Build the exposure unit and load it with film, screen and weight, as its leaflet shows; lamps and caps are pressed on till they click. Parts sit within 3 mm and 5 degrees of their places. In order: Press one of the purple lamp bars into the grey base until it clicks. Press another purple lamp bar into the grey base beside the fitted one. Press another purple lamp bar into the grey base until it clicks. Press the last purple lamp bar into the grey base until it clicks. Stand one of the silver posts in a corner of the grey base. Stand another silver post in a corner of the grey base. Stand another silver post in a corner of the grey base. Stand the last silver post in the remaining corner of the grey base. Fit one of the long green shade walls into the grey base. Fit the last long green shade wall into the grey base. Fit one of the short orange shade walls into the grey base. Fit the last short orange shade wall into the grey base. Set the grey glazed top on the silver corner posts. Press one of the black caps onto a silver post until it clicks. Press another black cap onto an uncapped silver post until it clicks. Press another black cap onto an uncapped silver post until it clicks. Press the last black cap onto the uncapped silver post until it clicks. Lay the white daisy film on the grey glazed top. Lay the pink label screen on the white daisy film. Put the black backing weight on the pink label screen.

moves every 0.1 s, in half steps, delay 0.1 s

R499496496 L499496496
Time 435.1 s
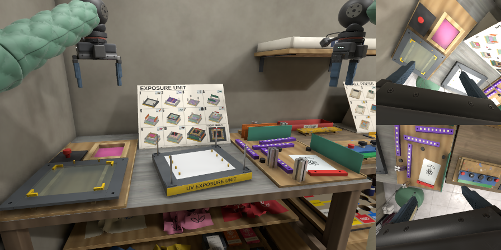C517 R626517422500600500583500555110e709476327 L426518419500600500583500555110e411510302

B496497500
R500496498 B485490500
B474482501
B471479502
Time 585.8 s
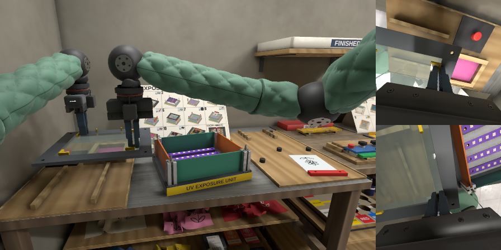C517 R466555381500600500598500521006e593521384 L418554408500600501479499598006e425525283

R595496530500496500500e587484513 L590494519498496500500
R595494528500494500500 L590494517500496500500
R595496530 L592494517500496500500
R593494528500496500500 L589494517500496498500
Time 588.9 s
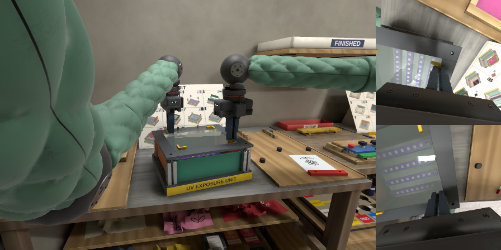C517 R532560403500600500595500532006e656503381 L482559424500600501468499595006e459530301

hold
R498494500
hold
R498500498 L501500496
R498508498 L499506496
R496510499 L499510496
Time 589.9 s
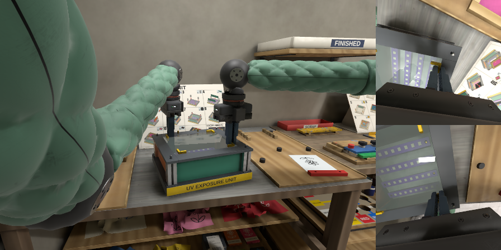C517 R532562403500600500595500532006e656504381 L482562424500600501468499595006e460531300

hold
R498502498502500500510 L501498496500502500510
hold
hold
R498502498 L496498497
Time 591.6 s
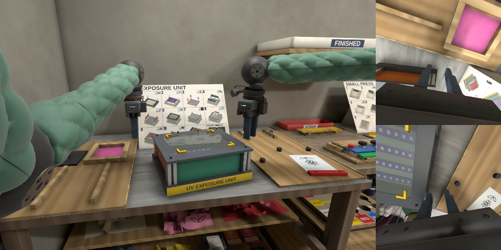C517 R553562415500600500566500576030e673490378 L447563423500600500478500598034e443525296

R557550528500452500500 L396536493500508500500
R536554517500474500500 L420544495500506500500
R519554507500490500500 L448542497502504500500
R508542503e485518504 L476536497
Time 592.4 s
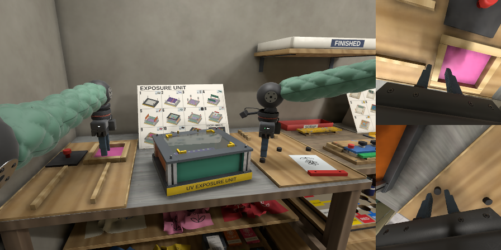C517 R567580422499600500534501594030e679488374 L422578422501600501484499599034e435522294

hold
hold
hold
hold
hold
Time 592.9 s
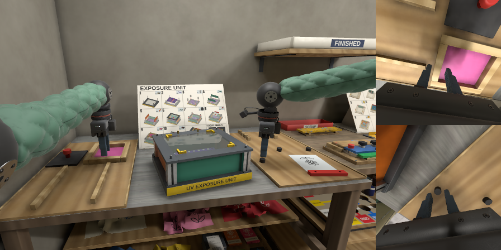C517 R567580422499600500534500594030e679488374 L422578422500600501484499599034e435522294

R497496495
L499496496
hold
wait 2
R500510498
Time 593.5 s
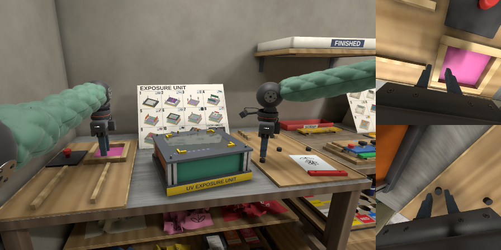C517 R567580422499600500534500594030e679488375 L422578422500600501484499599034e435522294

R500522498
R501528496502500498500
R500524498
R500514498
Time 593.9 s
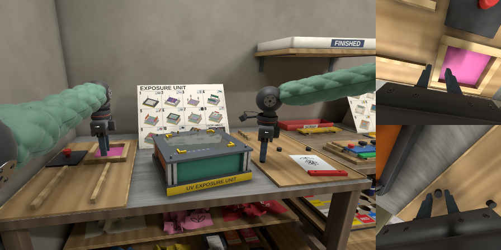C517 R567585422500600500534500594030e678491374 L422578422500600501484499599034e435522294

hold
hold
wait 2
R501496496500500500470
hold
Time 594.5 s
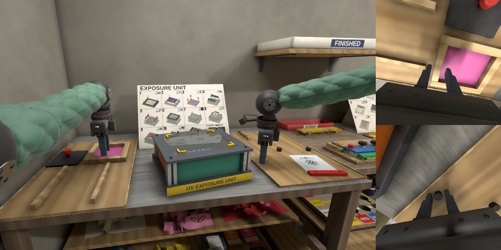C517 R567587422500600501534499594030e677491374 L422578422500600501484499599034e435522294

hold
hold
hold
hold
R498488498
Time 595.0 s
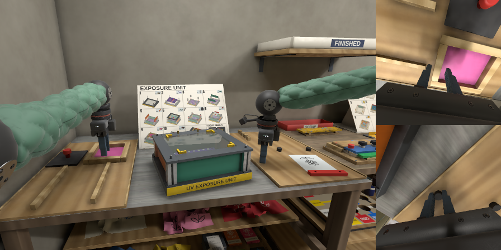C517 R567587422500600500534500594019e678491374 L422578422500600501484499599034e435522294

R498472498
R488450486
R472430468500502500500
R453418449500506500500
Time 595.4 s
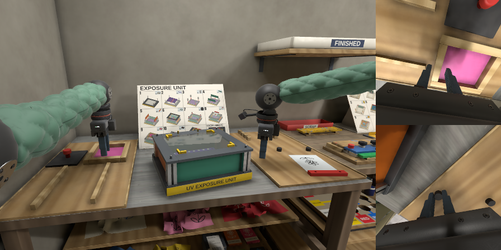C517 R564578419500600501535499594019e678488375 L422578422500600501484499599034e435522294

R435414434500508500500
R428416425498510500500
R428418425498510500500
R437432434500508500500e454516524
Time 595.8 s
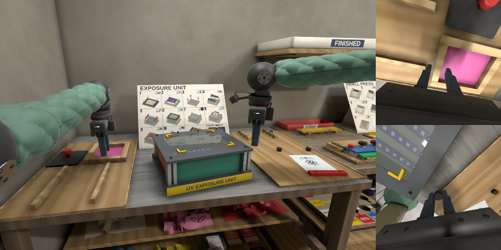C517 R550560404500600500541500591019e673490378 L422578422500600501484499599034e435522294

R453456449500506500500 L500496498
R469480465
R484508482
R493518491
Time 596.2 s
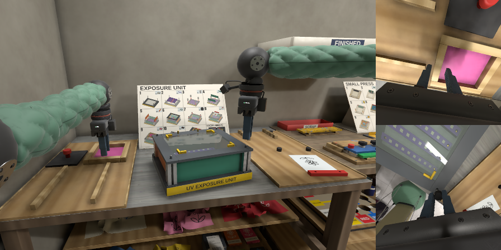C517 R543555397500600501544500590019e668492380 L422578422500600501484499599034e435522294

hold
hold
hold
hold
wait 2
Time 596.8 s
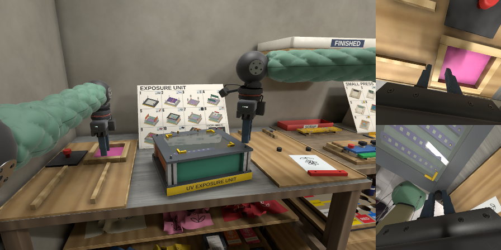C517 R542557397500600500544500590019e667493380 L422578422500600501484499599034e435522294

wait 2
R500502498
R500508498
R500512498
R500514498
hold
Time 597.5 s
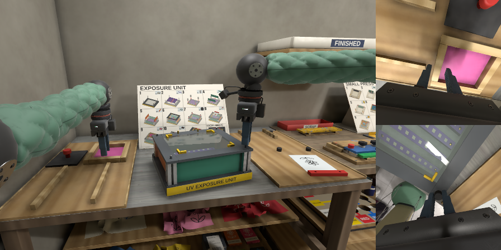C517 R542559397500600500544500590019e667494380 L422578422500600501484499599034e435522294

hold
R498500498
hold
hold
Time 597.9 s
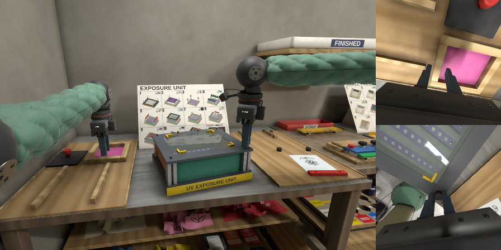C517 R542561397500600500544500590019e667495380 L422578422500600501484499599034e435522294

R498502498
R500510498
R500516498
R500522498
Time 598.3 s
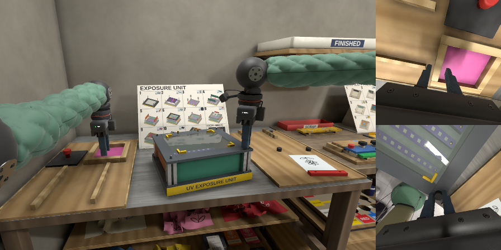C517 R542561397500600501544500590019e667495379 L422578422500600501484499599034e435522294

R500524498
R498518498
R498504498
R498490498500502500500
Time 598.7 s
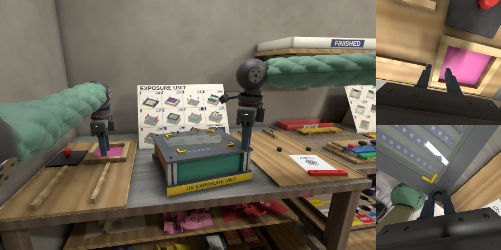C517 R542562397500600500544500590019e667495379 L422578422500600501484499599034e435522295

R498488498
hold
hold
hold
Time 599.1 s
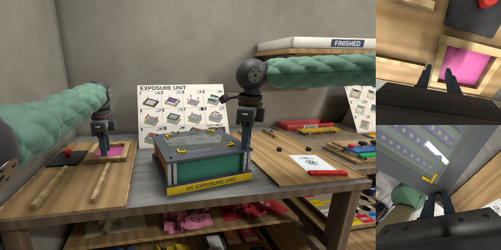C517 R542562397500600500544500590019e667496379 L422578422500600501484499599034e435522294

R501496496
hold
hold
hold
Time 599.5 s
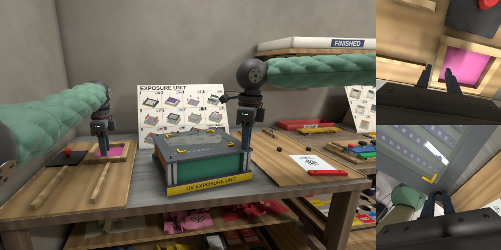C517 R542562397500600501544500590019e667495379 L422578422500600501484499599034e435522294

R500496498
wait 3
R500496498500500500510
hold
hold
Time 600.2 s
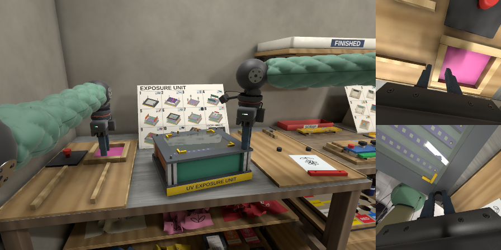C517 R542562397500600501544499590023e667495379 L422578422500600501484499599034e435522294

hold
hold
R499484496
R500462498500500500505
R511454510
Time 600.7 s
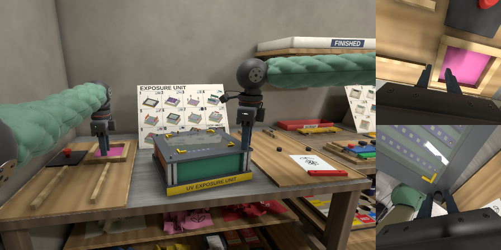C517 R543561397500600500544500590029e667495379 L422578422500600501484499599034e435522294

R527462526500498500500
R550488546500496500500
R573514569500496500500
R587532581500496500500
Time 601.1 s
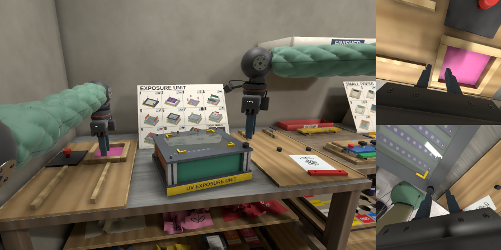C517 R548555403500600500543500590034e672489379 L422578422500600501484499599034e435522294

R589536585500494500500
R594538590500494498500
R590536588502494500500
R592536588502494500500
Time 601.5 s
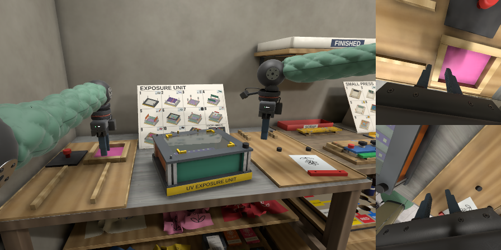C517 R570564424500600500539500592034e684480374 L422578422500600501484499599034e435522294

R594536588e508488497
R583536581500496498500
R571536569502496500500
R548538545502496500500
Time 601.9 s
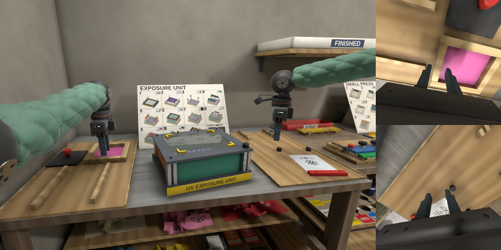C517 R589573443500600499535500594034e687477372 L422578422500600501484499599034e435522294

R523536520
R506526503
R500510498
hold
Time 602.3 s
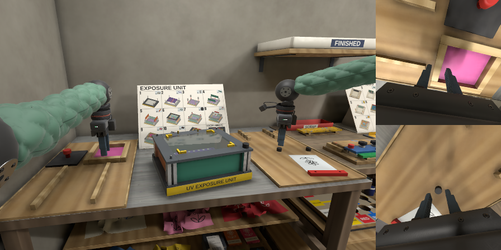C517 R594580447500600500534500594034e686479372 L422578422500600501484499599034e435522294

hold
hold
R500510498
R500522498
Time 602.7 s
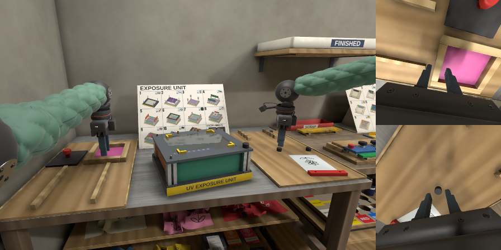C517 R594580448500600500534500594034e686480372 L422578422500600501484499599034e435522294

R499528496
R498524498
R499512496
hold
